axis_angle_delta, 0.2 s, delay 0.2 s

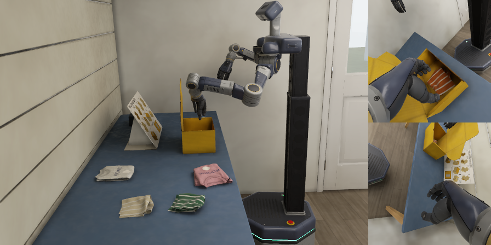R 331 -343 273, 17 -26 -95, 38 91 -18, 45, tips 15 17 124, 21 76 126, 4 77 125, -13 77 121, -27 79 109. L 450 335 203, 0 3 -100, 13 99 3, 69, tips 15 -5 124, 21 -89 125, 4 -89 125, -12 -90 121, -28 -90 109. Base. Camera 286 2207 728, 13 -95 -29, -99 -13 -4

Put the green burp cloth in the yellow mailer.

right position: 0.0 -0.1 0.0; rotation: -0.66 -0.40 -0.64 0.1; thumb: 0.0 0.0 0.0; middle: 0.0 0.0 0.0; ring: 0.0 0.0 0.0; little: 0.0 0.0 0.0
left position: 0.0 0.0 0.0; rotation: -0.82 -0.57 -0.02 0.1; gripper: 7.0; thumb: 0.0 0.1 0.0; index: 0.0 0.0 0.0; middle: 0.0 0.0 0.0; ring: 0.0 0.0 0.0; little: 0.0 0.0 0.0
base: 0.8 9.7 1.1
